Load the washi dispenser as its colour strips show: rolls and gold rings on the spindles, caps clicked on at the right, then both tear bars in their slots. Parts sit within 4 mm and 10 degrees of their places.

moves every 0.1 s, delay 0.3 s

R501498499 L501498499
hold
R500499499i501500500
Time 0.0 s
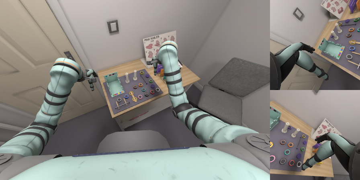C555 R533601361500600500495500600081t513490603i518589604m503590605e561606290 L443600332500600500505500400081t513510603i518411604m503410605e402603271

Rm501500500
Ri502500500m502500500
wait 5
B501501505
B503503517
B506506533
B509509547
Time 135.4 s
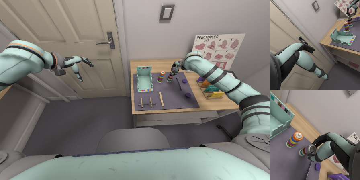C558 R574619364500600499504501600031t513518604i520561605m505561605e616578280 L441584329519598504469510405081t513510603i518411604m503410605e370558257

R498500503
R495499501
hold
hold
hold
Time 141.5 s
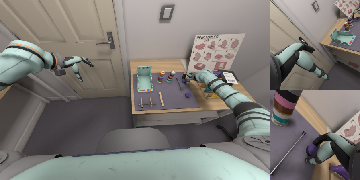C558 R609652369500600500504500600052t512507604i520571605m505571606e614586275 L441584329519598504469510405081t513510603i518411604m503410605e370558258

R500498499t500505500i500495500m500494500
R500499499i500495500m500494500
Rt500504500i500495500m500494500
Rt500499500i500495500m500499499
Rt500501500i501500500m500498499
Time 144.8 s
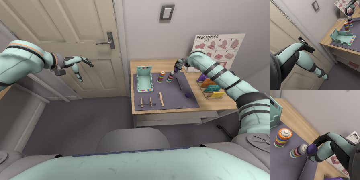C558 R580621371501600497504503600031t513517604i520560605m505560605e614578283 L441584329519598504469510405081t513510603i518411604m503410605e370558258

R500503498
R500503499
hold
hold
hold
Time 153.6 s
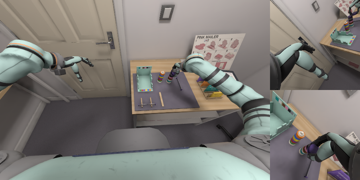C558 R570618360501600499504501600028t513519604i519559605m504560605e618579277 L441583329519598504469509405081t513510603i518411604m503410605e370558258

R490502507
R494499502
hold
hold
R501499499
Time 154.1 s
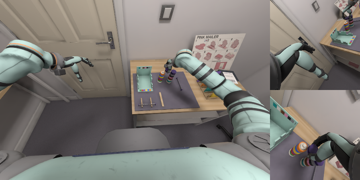C558 R562620369501600499504501600028t513519604i519558605m504560605e607582287 L441583329519598504469510405081t513510603i518411604m503410605e370558257

hold
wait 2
R494500500502500499500
R488502502503500497500
R486502502503500496500
R486502502503500497500
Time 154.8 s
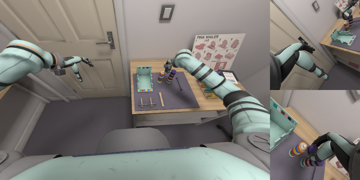C558 R562620369501600500504500600028t513519604i519558605m504560605e607582287 L441583329519598504469510405081t513510603i518411604m503410605e370558257

R491503501t500525492i499488496
R496504500501500499500
R500504499
R501502499
R500501499
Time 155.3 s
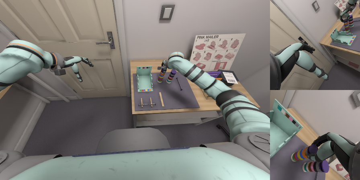C558 R555623371506600504504495600028t512519604i520558605m504560605e602585289 L441583329519598504469510405081t513510603i518411604m503410605e370558257

hold
hold
R501498499t503524493i499489497
hold
hold
R500503499t504529490i498487496m500484494
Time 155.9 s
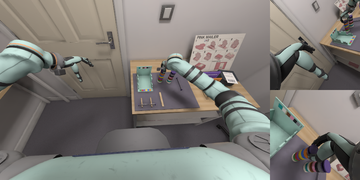C558 R555624371506600505504495600028t511519604i520558605m505560605e602586289 L441583329519598504469510405081t513510603i518411604m503410605e370558257

R500508499t504532488i498485496m500483493
R500511498t504533487i498485495
R501514498m500482493
R501515499t505533487i498484495m500483494
hold
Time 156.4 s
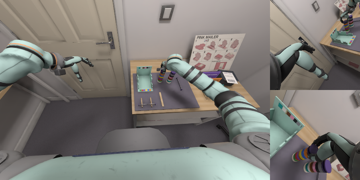C558 R555625371506600505504494600027t511519604i520557605m505560605e602587290 L441583329519598504469510405081t513510603i518411604m503410605e370558258

R502512500
R502508500t505530489i498485496m500483495
R502503500
R501499499t504531488m499483494
R501498499t504532487i497484495
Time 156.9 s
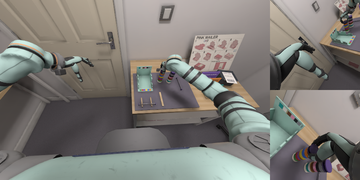C557 R555625372506600506504494600027t511520604i520558605m505561604e601587291 L441584330519598504469510405081t513510603i518411604m503410605e371558259

hold
hold
hold
hold
hold
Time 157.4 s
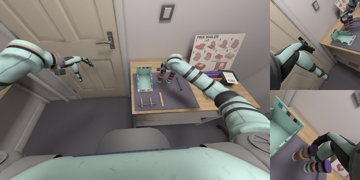C558 R555625371506600505504495600027t512520604i520558605m505561605e601586289 L441583329519598504469510405081t513510603i518411604m503410605e370558257

Rt502517495i499492498m500491497
Rt500499500i500499500m500499500
Ri500501500m500501500
Rt500499500i500502500m500502500
Rt500499500i500502500m500503500
Rt500499500i500502500m500503500
Rt500492500i500509500m500509500
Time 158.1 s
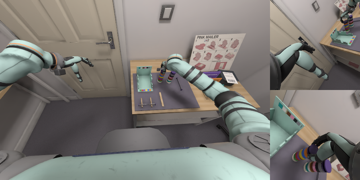C558 R555625371506600505504495600031t512517604i520559605m505561605e601587289 L441583329519598504469510405081t513510603i518411604m503410605e370558257

Rt501489500i500512500m500511500
Rt501491500m501507500
Ri500505500
hold
hold
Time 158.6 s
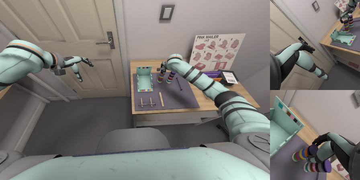C558 R555625371506600505504495600046t512510604i520568605m505570605e601587289 L441583329519598504469510405081t513510603i518411604m503410605e370558257

R500495499
R500490499
R503488498500501502500
R507490497501501506500
R512492495502501511500
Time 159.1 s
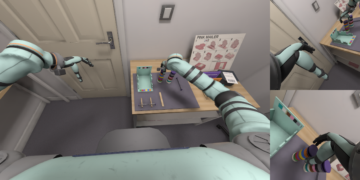C558 R555624371506600505504495600055t513506604i520573605m506573605e601586289 L441583329519598504469510405081t513510603i518411604m503410605e370558257

R517494494502502515500
R521495495502503517500
R525495496502503518500
R527496498503503519500
R528496500503503518500
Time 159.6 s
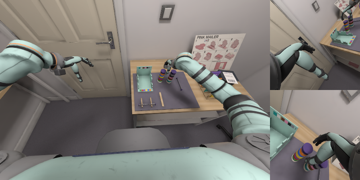C558 R561620369487599507508494599055t513506604i520573605m506573605e608585284 L441583329519598504469510405081t513510603i518411604m503410605e370558257

R528498499503503518500
R527501497503503518500
R527505494503503518500
R526509491502502519500
R524511490503502518500
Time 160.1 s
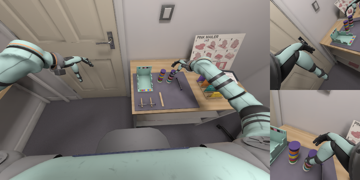C558 R574619368455588514516493598055t513506604i520573605m506573605e618584272 L441583329519598504469510405081t513510603i518411604m503410605e370558257

R521513491503503518500
R517515492502503518500
R513516494503503518500
R508517497503503518500
R504517499502503518500
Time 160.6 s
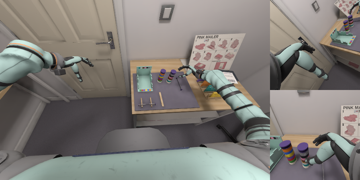C558 R586624365428566520523495597055t513506604i520573605m506573605e620589261 L441583329519598504469510405081t513510603i518411604m503410605e370558258

R502516500502503516500
R500513500502502512500
R496509501501501508500
R493505502501501504500
R493503502
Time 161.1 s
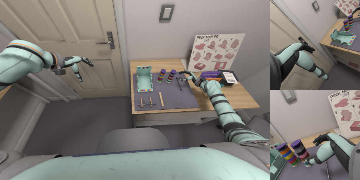C558 R590633364412538527529499596055t513506604i520573605m506573605e609603259 L441583329519598504469510405081t513510603i518411604m503410605e370558258

R496500500500500501500
hold
hold
hold
hold
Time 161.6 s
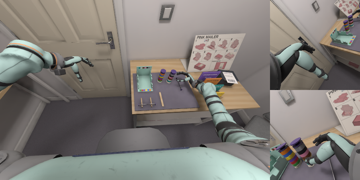C558 R587635365410532528530500595055t513506604i520573605m506573605e604606261 L441583329519598504469510405081t513510603i518411604m503410605e370558258

R493501502
R485504504
R481505504
R480505504500500499500
R485504504
R489503502
R494501500
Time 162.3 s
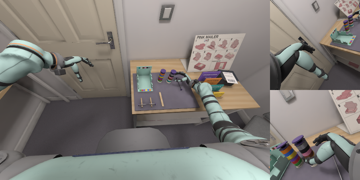C558 R582637367410532528530500595055t513506604i520573605m506573605e601607263 L441583329519598504469510405081t513510603i518411604m503410605e370558258

hold
hold
Rt500504501i500497500m500497500
Rt500507501i500495500m500495500
Ri500495500m500495500
Rt500504500i500495500m500495500
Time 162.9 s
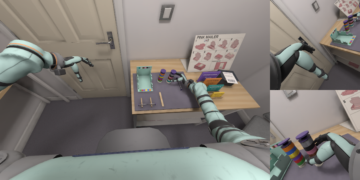C558 R577639368410533528530500595055t513506604i520573605m506573605e599608264 L441583329519598504469510405081t513510603i518411604m503410605e370558258

Rt500503500i500495500m500495500
R500499499t500503500i500495500m500495500
Rt500504500i500495500m500495500
R500498499t500504500i500495500m500495500
R500497499t500505500i500495500m500495500
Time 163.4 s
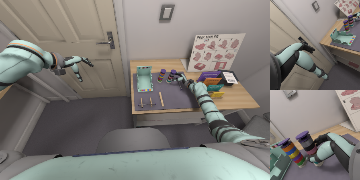C558 R577639368410533528530500595041t513513605i520566605m506566605e599608264 L441583329519598504469510405081t513510603i518411604m503410605e370558258

R500496499t500501500i500499500m500499500
R500490499501499499500t501511498i499495499m500496498
R499484500502498498500t502522494i499491497m499491496
R496481500503495495500t503528491i498487496m499488495
R494481500506492491500
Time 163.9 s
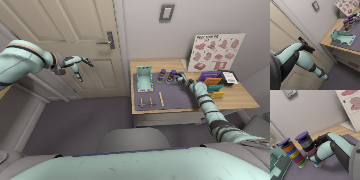C558 R577639368410533528530500595034t513515605i520561606m506561606e599608264 L441583329519598504469510405081t513510603i518411604m503410605e370558258

R493480501508491488500t502527492i498485497m500486496
R492478501508490487500t502526492
R491478501508489487500
R491479500509489487500
R491479500509489487500
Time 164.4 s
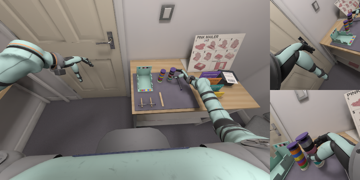C558 R575630369412543522519488598030t513518604i520561605m505560605e603605265 L441583329519598504469510405081t513510603i518411604m503410605e370558258

R491479500508489488500
R492482500508490488500
R491484500509490488500
R491486500509489488500
R491487499509489488500
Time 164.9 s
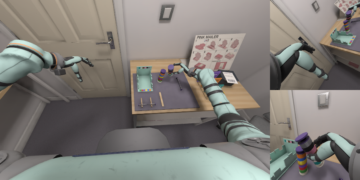C558 R570620369422561513493471596029t513518605i520560606m505559605e606600269 L441583329519598504469510405081t513510603i518411604m503410605e370558258

R491489499510489488500
R491490499510489488500
R491492499509489488500
R491493499509489489500
R491494499510489489500
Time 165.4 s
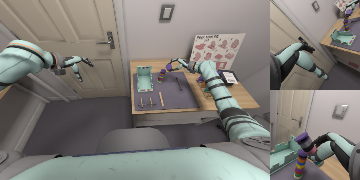C558 R565614369437577511466460585029t513518605i520560606m505559605e607596274 L441583329519598504469510405081t513510603i518411604m503410605e370558257

R490495498510489489500
R490497498509489489500
R491498498509489489500
R491499498510488489500
R491499498510488489500
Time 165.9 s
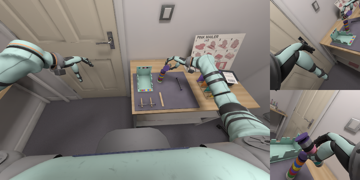C558 R561612369453587514440457567029t513518605i520560606m505559605e606593278 L441583329519598504469510405081t513510603i518411604m503410605e370558257

R491499498510489489500
R490500498510489489500
R490500498510488489500
R491500498510488490500
R492500498509489490500
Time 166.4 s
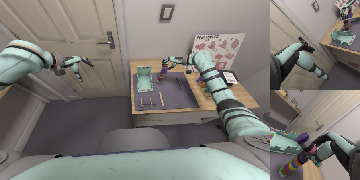C558 R556612369468592522419462544029t513518605i520560606m505559605e604592281 L441583329519598504469510405081t513510603i518411604m503410605e370558257

R492500498509489489500
R491500498510488490500
R491501497510488490500
R492501497510488490500
R492500498509488490500
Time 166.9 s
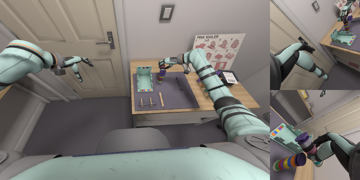C558 R552614369482592534405475518029t513518605i520560606m505559605e602591285 L441583329519598504469510405081t513510603i518411604m503410605e370558257

R491501498509487490500
R491501498510487490500
R492501498510488490500
R493501498509488490500
R493501498509488490500
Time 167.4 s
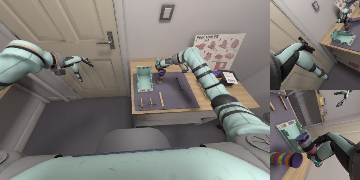C558 R547615369489588547401493491029t513518605i520560606m505559605e600591287 L441583329519598504469510405081t513510603i518411604m503410605e370558257

R492501497510487490500
R492501498510487490500
R492502498509488490500
R492502498509488491500
R493501499509487491500
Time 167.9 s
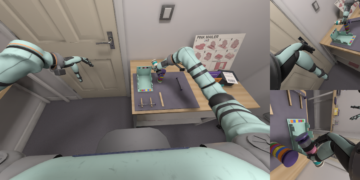C558 R543616369493579561407517468029t513518605i520560606m505559605e598591289 L441583329519598504469510405081t513510603i518411604m503410605e370558257

R493501499509487490500
R492502499509487490500
R492503499509487490500
R492502499509487490500
R492502500509487490500
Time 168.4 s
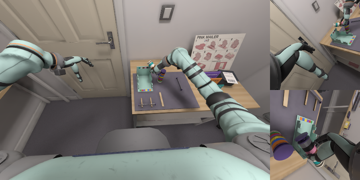C558 R538618369491569572422540451029t513518605i520560606m505559605e595591290 L441583329519598504469510405081t513510603i518411604m503410605e370558257

R493502501509488491500
R496501500505493495500
hold
hold
hold
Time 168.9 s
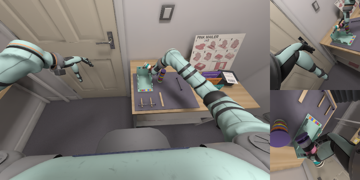C558 R533620370484558580446562444029t513518605i520560606m505559605e593591292 L441583329519598504469510405081t513510603i518411604m503410605e370558257

hold
hold
hold
R501498499
hold
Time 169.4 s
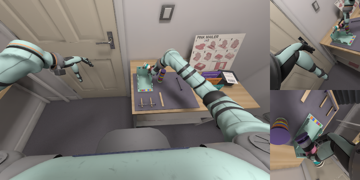C558 R533620370483558580447563443029t513518605i520560606m505559605e592591292 L441583329519598504469510405081t513510603i518411604m503410605e370558257

R501498499501500500500
hold
R499500499502498498500
R495502500505492494500
R492503502508488490500
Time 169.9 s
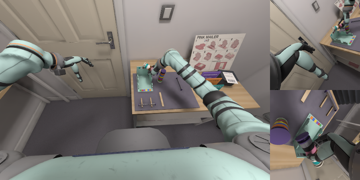C558 R533620370483557580447564444029t513518605i520560606m505559605e592591292 L441583329519598504469510405081t513510603i518411604m503410605e370558257

R491503503509487489500
R490504503508487490500
R490504504508487490500
R490504505508487489500
R491504505508487490500
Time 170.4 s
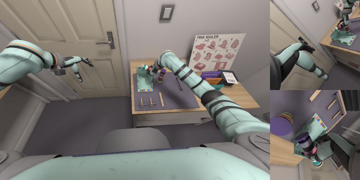C558 R530622372477551583465575444029t513518605i520560606m505559605e590591293 L441583329519598504469510405081t513510603i518411604m503410605e370558257

R492504504507489491500
R493504503506491492500
R496505502504493495500
R498507500502497497500
R500507499501499499500
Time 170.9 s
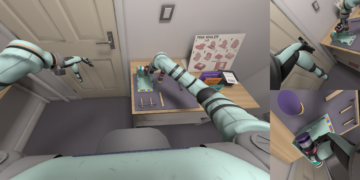C558 R524625375466545583494587451029t513518605i520560606m505559605e585590296 L441583329519598504469510405081t513510603i518411604m503410605e370558257

hold
hold
hold
hold
R501499499
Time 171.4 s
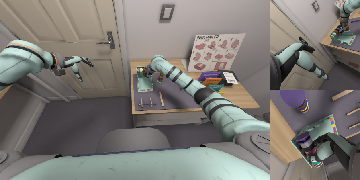C558 R522628376463543582502589454029t513518605i520560606m505559605e584591296 L441583329519598504469510405081t513510603i518411604m503410605e370558257

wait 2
R503502497500498502500
R504506496500497504500
R504508497501497503500
R503509498501498502500
R502510499
R501509499
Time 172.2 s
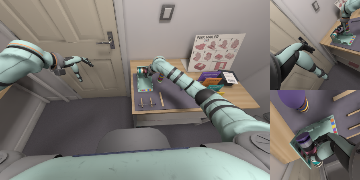C558 R523630375460543581501589454029t513518605i520560606m505559605e585592295 L441583329519598504469510405081t513510603i518411604m503410605e370558257

R500508499
R500508499
R501508498
R501506498
R501503499
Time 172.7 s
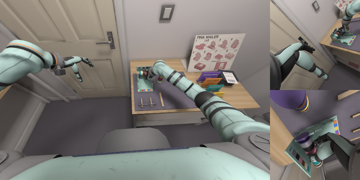C558 R523636375458541581500589455029t513518605i520560606m505559605e585594293 L441583329519598504469510405081t513510603i518411604m503410605e370558257

hold
hold
hold
Rt501514497i499493498m500494498
Rt500501500i500499500m500499500
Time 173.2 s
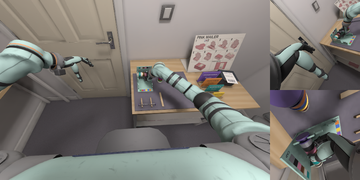C558 R523640375458541581500589455029t513518605i520560606m505559605e584596293 L441583329519598504469510405081t513510603i518411604m503410605e370558257

Rt500499500i500501500m500501500
Rt500499500i500501500m500501500
Rt500499500i500502500m500502500
Rt500498500i500502500m500502500
Rt500495499i500505499m500506499
Rt500497500
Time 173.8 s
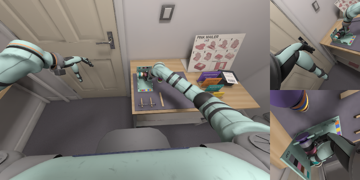C558 R523640375458541581500589455034t513515605i520562606m505561606e584596293 L441583329519598504469510405081t513510603i518411604m503410605e370558257

Ri500502500m500503500
hold
R502497496t500501500
R504495491
R506493489500501500500e507503493
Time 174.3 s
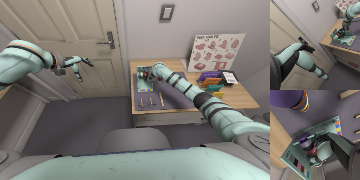C558 R523639375458541581500589455042t512512605i520567605m505567605e584596293 L441583329519598504469510405081t513510603i518411604m503410605e370558257

R506492489500502501500
R506493490500505502500
R504494492501510503500
R503495494501513505500
R503494495501515506500
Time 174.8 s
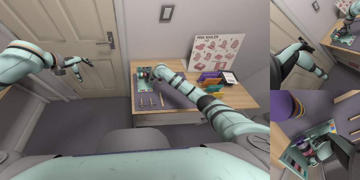C558 R526637371460541582498589455041t512512605i520566606m505566605e587597290 L441584329519598504469510405081t513510603i518411604m503410605e370558257

R504494495501517507500
R504494495502517507500
R505495494502516507500
R506494495502515508500
R506494495502515509500e495512487
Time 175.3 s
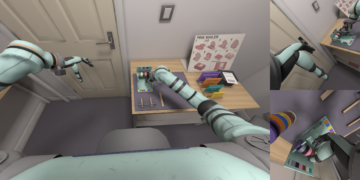C558 R528635368480536591477589460041t512512605i520566606m505566605e589600285 L441584329519598504469510405081t513510603i518411604m503410605e370558257

R506494495502516509500
R506495495502515509500
R506495495502514510500
R507494496503515510500
R507496496503515511500
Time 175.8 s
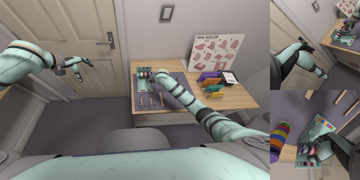C558 R532632366503531595452584474041t512512605i520566606m505566605e587607278 L441584329519598504469510405081t513510603i518411604m503410605e370558258

R506496496502513511500
R506496496502513511500
R506497496503513512500
R506498496503512513500
R506498496503512513500
